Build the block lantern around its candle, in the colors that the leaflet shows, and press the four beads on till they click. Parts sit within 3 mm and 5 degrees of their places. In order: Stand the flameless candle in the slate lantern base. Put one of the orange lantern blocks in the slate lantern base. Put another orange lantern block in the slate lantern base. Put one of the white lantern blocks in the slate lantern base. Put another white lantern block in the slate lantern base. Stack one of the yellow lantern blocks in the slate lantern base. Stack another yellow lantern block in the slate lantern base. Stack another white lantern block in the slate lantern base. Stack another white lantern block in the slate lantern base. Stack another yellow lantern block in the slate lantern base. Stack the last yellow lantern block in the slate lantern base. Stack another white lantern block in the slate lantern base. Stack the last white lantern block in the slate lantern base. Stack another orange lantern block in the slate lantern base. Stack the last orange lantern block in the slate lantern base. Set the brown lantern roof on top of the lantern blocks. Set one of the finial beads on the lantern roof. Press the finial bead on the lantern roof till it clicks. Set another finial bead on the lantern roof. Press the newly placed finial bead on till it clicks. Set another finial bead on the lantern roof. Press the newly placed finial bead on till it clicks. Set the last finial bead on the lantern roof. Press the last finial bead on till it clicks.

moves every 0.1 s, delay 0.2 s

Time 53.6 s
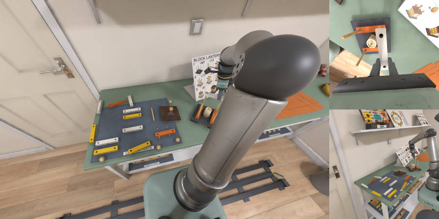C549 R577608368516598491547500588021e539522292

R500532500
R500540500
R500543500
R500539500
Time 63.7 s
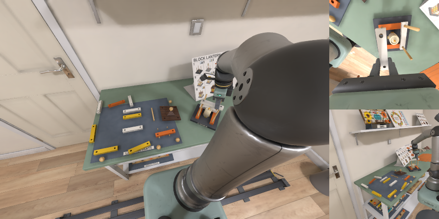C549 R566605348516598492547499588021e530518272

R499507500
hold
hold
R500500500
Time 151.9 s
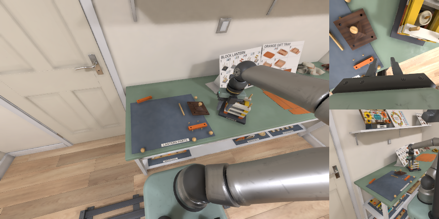C549 R574616350501600500596500474037e585537262

R473511490500530500500
R473510490500530500500
R472510491500531500500
R473510491500531500500
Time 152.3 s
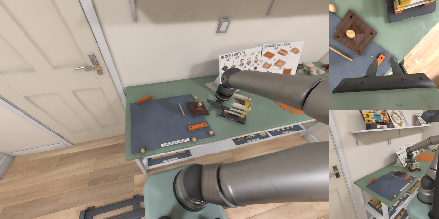C549 R562621346501600500573499432037e571528262

R476512491500530500500
R479515492500527501500
R486518495500516501500
R493519497
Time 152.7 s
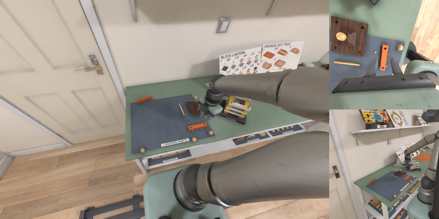C549 R550626342501600500535499406037e556522264

R496513499
hold
R500500500500500500500
hold
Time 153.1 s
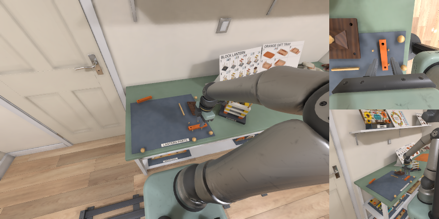C549 R547633340501600499526499403037e552521268

hold
R500505500
R500511500
R500517500
R500520500501500500500
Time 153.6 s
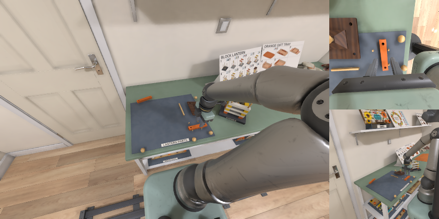C549 R547634340501600499526499403037e551521269

R500518500
R500513500
R500507500
hold
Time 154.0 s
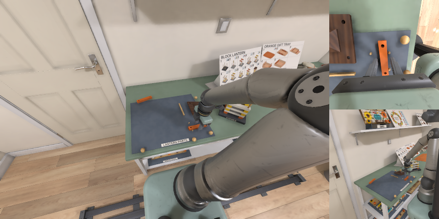C549 R547642340500600500526500403037e553522275

hold
R500500500500500500463
hold
hold
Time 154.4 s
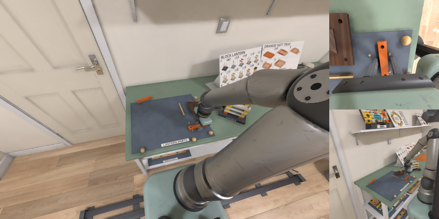C549 R547643340501600500526500403036e553522275

hold
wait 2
R500490500
R502479501500499500500e491497485
R513468504500496500500e507501479
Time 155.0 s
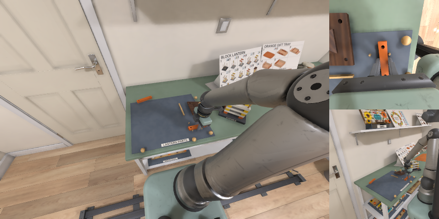C549 R547643340500600500526500403021e552521274

R526461509500491500500e521505477
R537459513500487500500e527509482
R542461515499486500500e529511489
R545463516499485500500
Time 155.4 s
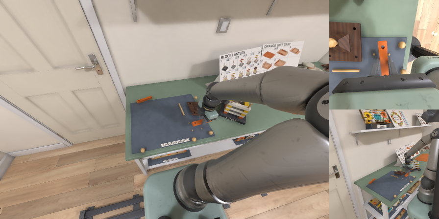C549 R555628343501600501535500406021e559523264

R546464516500484499500
R548467517500484499500
R550471517500485500500e532516508
R553478519500484500500e535520512
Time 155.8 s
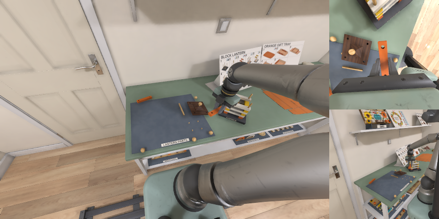C549 R575611350501600500556500417021e571528263

R556485519500484499500e535523517
R556492520500484499500e534526520
R557497520500484499500e532528523
R556501521500484499500e529529525
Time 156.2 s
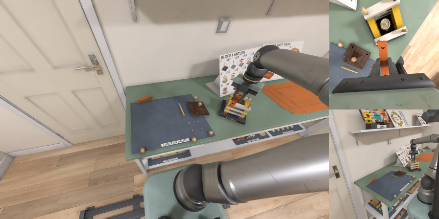C549 R599601358500600501575500433021e587539270

R551504519500486499500e524527525
R534511513500491499500
R516515506500496499500
R505509503
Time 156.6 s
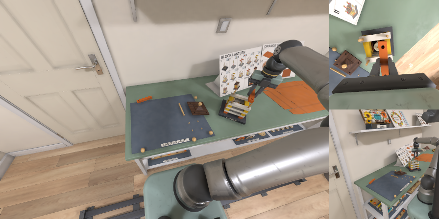C549 R622602366500600500587500451021e597550280

R501503501
R500501500
hold
hold
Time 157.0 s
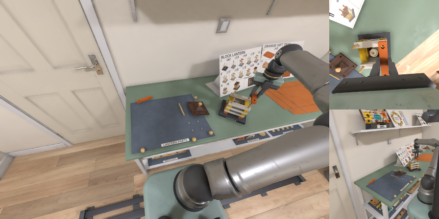C549 R624605367501600500588500453021e598551280

R500503500
R500507500
R500508500
R500506500
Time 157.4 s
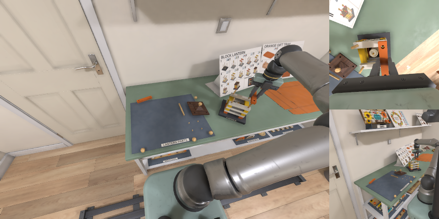C549 R624607367501600500588500453021e599551280

R500503500500499500500
hold
hold
R500509500
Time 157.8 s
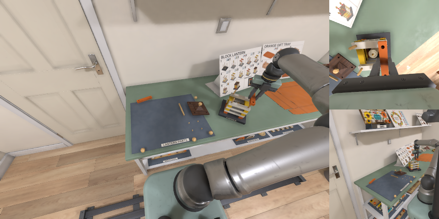C549 R624609367500600500589500454021e599552280

R500518500
R500518500e506507498
R500513500
R500508500
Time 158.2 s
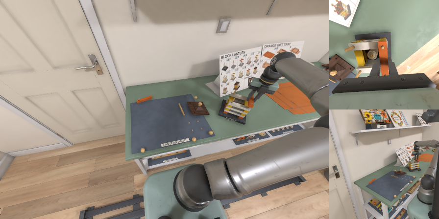C549 R624614367501600500589500454021e600553280

hold
hold
hold
R500500500500500500510
R500500500500500500505
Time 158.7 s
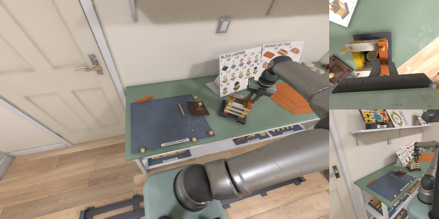C549 R624617367501600500589500454021e601554280

hold
hold
R500495500
R500488500
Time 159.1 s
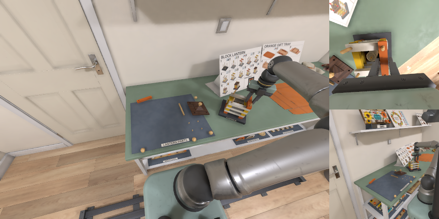C549 R624617367501600500589500454026e601554280

R497477501
R491465502500501500500e490489502
R475467505499503500511e487486504
R455484509498505500500e483483506
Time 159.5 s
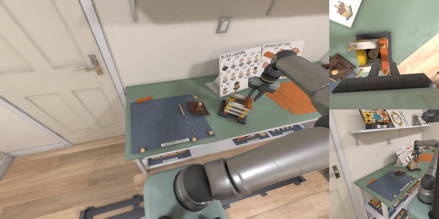C549 R622606368501600500588500453026e598551280

R443499512498506499500e481483508
R440505512498506499500e482486509
R439508512498505500500e483488512
R439509512499505500500e483490514
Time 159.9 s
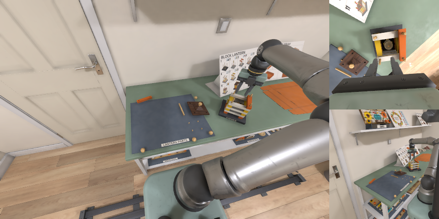C549 R599603372502600498584497446037e590544284

R440509512499505500500e483492517
R440510512498505500500e483493520
R440510513498506500500e482495523
R441510512499506500500e481497525
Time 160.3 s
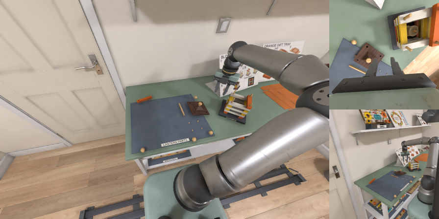C549 R572608378502600495579495439037e582539292

R440510512499505500500e481498526
R440510512498505500500e480501529
R440510512498506499500e479503531
R440509512499506499500e477505532
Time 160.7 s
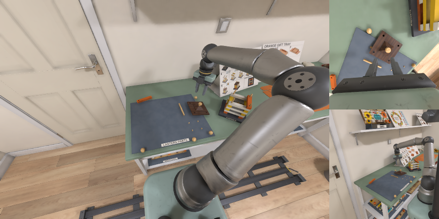C549 R545612383502600492574493433037e573539304

R440509512499505500500e476507532
R440510512499505500500e473510533
R440510512499506499500e471512534
R440510512499506499500
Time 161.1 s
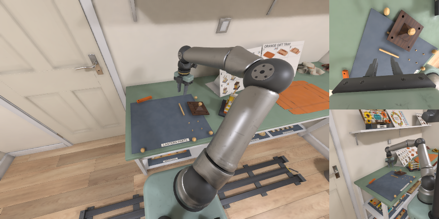C549 R518616389503599489567490427037e562542318

R440510513499505500500
R440510512498505499500e463518532
R440510512498505499500e460521531
R440510513499505499500e457523527
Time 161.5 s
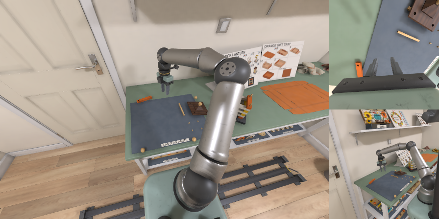C549 R491621394504599486560487421037e546549333

R441512512499506499500e455526524
R444515511499506499500e453527521
R457517508500504499500e463523515
R477520504
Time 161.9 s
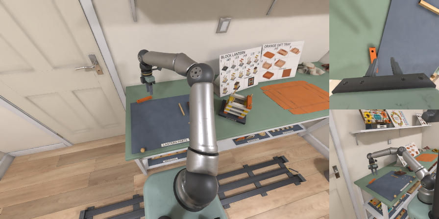C549 R465626399504598483553483417037e525561345

R493516502
R499507501
hold
hold
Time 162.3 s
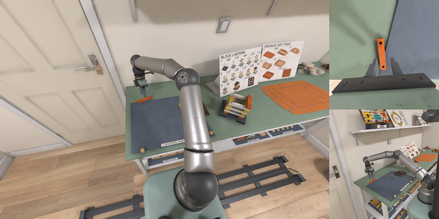C549 R459633400505599483552483416037e520565347

hold
R500505501
R500511502501500501500
R500518501
R501520500501501500500
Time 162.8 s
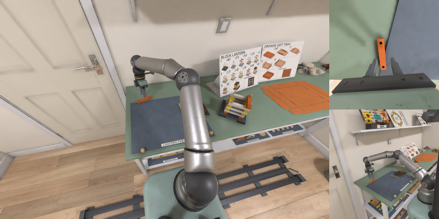C549 R459634401504599484552484416037e521566348

R500518500
R501513499
R501507499
hold
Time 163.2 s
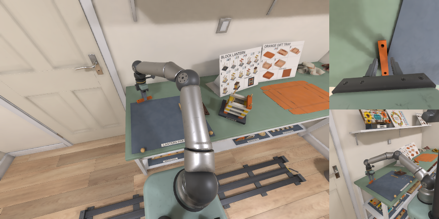C549 R459642401504599485551485415037e521567349

hold
R499500500500500500463
hold
R500500500
hold
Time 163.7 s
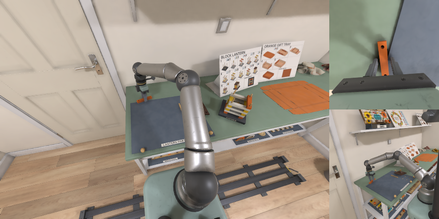C549 R459643400504599485551485415037e521567349

hold
hold
hold
hold
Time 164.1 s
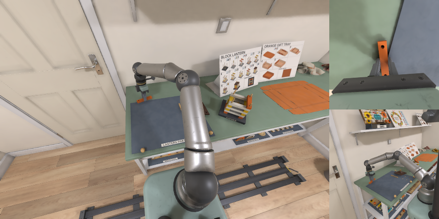C549 R459643400504599485551485415021e521567349

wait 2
R500490500
R504480499e505492496
R520474496501498501500e520484492
R539474495501496501500
R551478492501494501500
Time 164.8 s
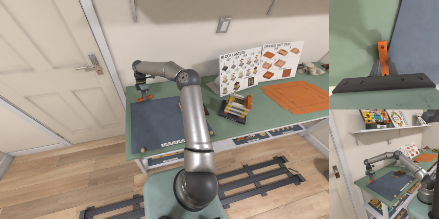C549 R461638400504599485552486416021e525563346

R556484491501494501500e544476478
R560486491501494501500e545479476
R560487491501494501500e542481473
R559487490501494501500e538482471
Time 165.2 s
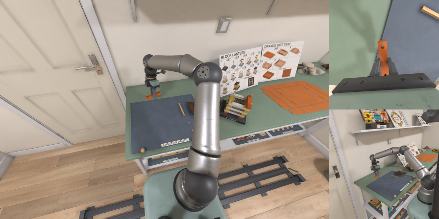C549 R484629397503599488559489420021e544552336

R560486490501494501500e535484470
R559486491501494501500e532486469
R559487491501493500500e530489469
R559487491501493500500e528491469
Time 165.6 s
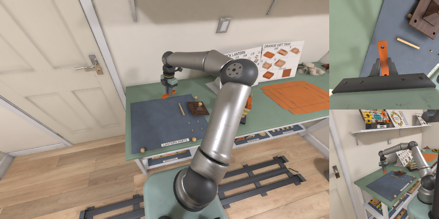C549 R511623392502600491567492426021e561545323

R560486491501494501500e526492469
R559487491501494501500e524495469
R559487491502494500500e522497471
R559487490502494500500e521498472
